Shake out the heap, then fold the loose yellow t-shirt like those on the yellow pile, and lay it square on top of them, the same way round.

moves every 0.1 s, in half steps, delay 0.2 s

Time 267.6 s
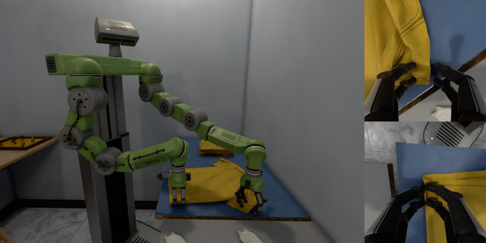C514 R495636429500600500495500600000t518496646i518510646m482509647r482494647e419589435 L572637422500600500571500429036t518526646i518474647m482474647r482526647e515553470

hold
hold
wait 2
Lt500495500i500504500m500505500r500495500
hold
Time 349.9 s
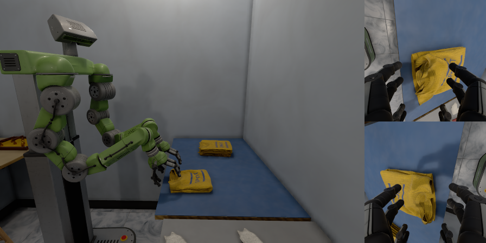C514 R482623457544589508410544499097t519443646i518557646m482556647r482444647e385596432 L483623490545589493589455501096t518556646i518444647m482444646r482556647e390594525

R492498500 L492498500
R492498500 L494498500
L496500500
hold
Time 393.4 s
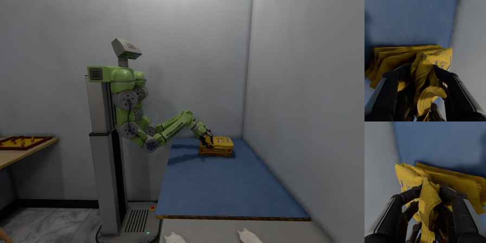C514 R551618565573568507432573503004t518497646i518516646m482514647r482494647e445603521 L552618593572568486568427497003t519502647i518483646m482492648r482511647e436605603

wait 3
R498498498 L498498500
R496496500 L496496500
R494496500 L494496500
R492496500 L492496500
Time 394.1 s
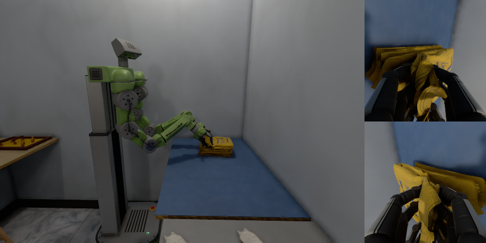C514 R551619565573568507432573503004t518497646i518516646m482514647r482494647e445603521 L552619593572568486568427497003t519502647i518483646m482492648r482511647e435605603

R492496500
L494498500
R496498498
hold
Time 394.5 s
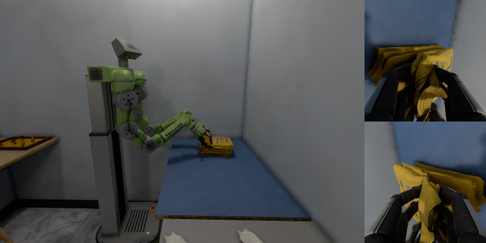C514 R550618565573568507432573503004t518497646i518516646m482514647r482494647e444603521 L551618593572568486568427497003t519502647i518483646m482492648r482511647e434605603

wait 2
R498498500
hold
R498496500500498498500t500521486i500465480m500463477r500533477 L498494500t500478484i500534481m500537474r500463476
R500492500t500501496i500485493m500484491r500509492 L500490498t500499495i500515494m500513491r500486491
R502492500t500483500i500504499m500506498r500487499 L502490498t500518499i500496500m500489498r500508498
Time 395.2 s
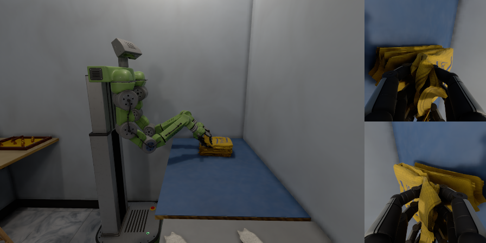C514 R549618565573568507432573503004t518497646i518516646m482514647r482494647e444604521 L551618593572568486568427497003t519502647i518483646m482492648r482511647e434605603

R502492500t500480501i500509501m500511500r500482500 L502492498t500521500i500491501m500484498r500513499
R500494498500500502500t500481501i500512502m500513501r500481501 L500494500t500520501i500487503m500482500r500515501
R498494498t500490501m500510501r500487501 L496494500500500502500t500510501i500492502r500511501
R496494500500500504500t500498500i500503500m500503500r500496500 L494494500500500504500t500502501i500497501m500496501r500504501
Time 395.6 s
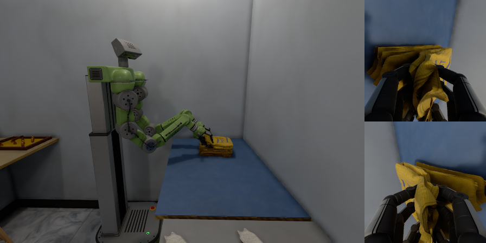C514 R550617565573568507432573503024t518480646i518520646m482519646r482482646e445603521 L551617593572568486568427497023t519520646i518480645m482482646r482518646e435605603

R494494500t500502500r500501500 L496494500t500498500i500501500
R494494500500500504500i500499500m500498500 L496494500502500504500m500502500r500499500
R494496500500500504500 L494494500502500504500
R494496500502500504500t500501500 L492496500500500504500
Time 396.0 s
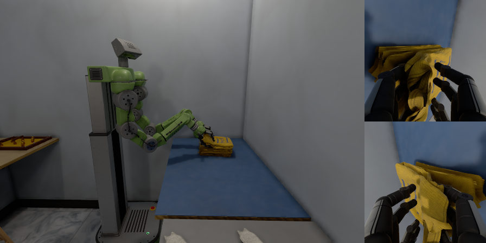C514 R549616565572569507430572503034t518475646i518525646m482525647r482475646e445602521 L551616594571570486570429497033t519525647i518475647m482475647r482525647e437604603

R492498500502500504500 L492498500500500504500
R490498500500500506500 L492498500500500504500
R490500500 L490500500500500504500
R490500500500500504500 L490500500500500504500
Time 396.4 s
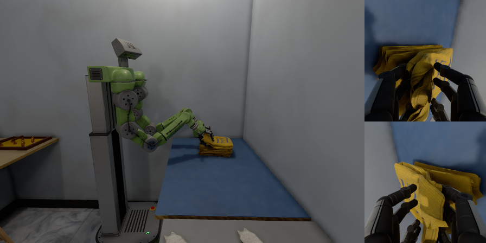C514 R548616566569572508428569503032t518476646i518525647m482524647r482476646e446602522 L550616594568572486572431497032t519524646i518476647m482475647r482525647e437604603

R490500500500500504500 L490500500500500506500
R490498500500500504500 L490498500
R490500500502500504500 L490498500502500504500
R492500500502500504500 L490500500502500504500
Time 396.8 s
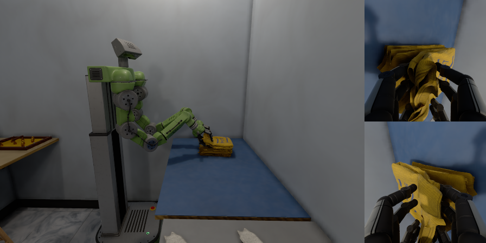C514 R546616566567574508426567503032t518476646i518524647m482524647r482476646e446601522 L548616594566574486575433497032t519524646i518476647m482475647r482525647e437603603

R492500500500500504500 L492500500500500504500
R490498500500500504500 L492500500500500504500
R490498500500500504500 L490498500500500504500
R490500500500500506500 L490500500500500506500
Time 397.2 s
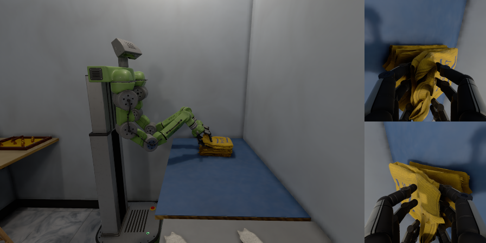C514 R545616566565576508424565503032t518476646i518524647m482524647r482476646e446601522 L546616594564576487576436496032t519524646i518476647m482475647r482525647e437603603

R490500500 L490500500
R490498500500500504500 L490498500500500504500
R490500500500500504500 L490498500502500504500
hold
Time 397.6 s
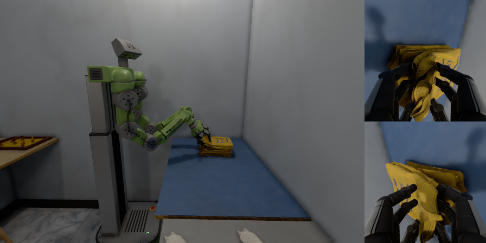C514 R543617566562578508422562503032t518476646i518524647m482524647r482476646e446601522 L544617594561578487578438497032t519524646i518476647m482475647r482525647e437602603

L496500498500500502500
hold
hold
hold
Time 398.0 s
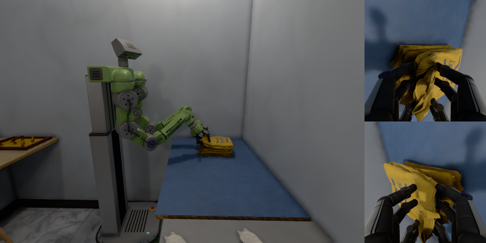C514 R542617566561579508421561503032t518476646i518524647m482524647r482476646e446600522 L543617594559579487580440496032t519524646i518476647m482475647r482525647e437602603

R496498500500500502500 L496500500
R494500500500500504500 L494500500500500502500
R490500500502500504500 L490502500500500504500
R488502500502500506500 L488504500500500506500
R486502500500502508500 L484504499502500508500
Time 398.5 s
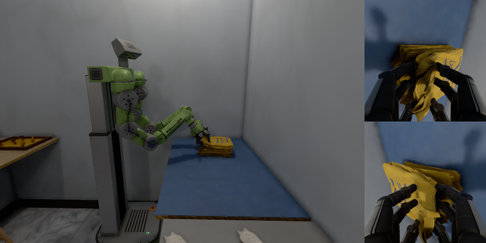C514 R541617566559580508420559503032t518476646i518524647m482524647r482476646e446600522 L543617594559580487580440496032t519524646i518476647m482475647r482525647e437602603

R484504499500502508500 L482504499502500508500
R482504501502500508500 L482504501500500508500
R482504499502500508500 L484504501500500506500
R484504499500500506500 L484504499500500504500
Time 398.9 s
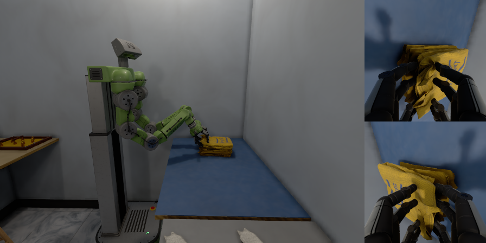C514 R539618566555583508417555504032t518476646i518524647m482524647r482476646e446600522 L540618594554583487583445496032t519524646i518476647m482475647r482525647e437601603

R482506499500500504500 L482504499502500504500
R482504501500500504500 L482504501502500504500
R482504501 L482504499500500504500
R482504501500500502500 L482504499
